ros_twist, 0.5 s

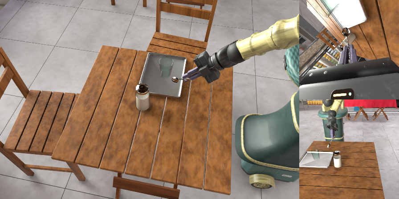R 575 154 163, 73 11 -67, -66 37 -66, 6. Camera 585 839 944, 12 -57 -81, -98 -20 0

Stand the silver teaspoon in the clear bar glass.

twist: {linear: {x: 0.058, y: -0.132, z: 0.046}, angular: {x: 0.78, y: 0.05, z: -0.52}}
gripper: {position: 0.000}
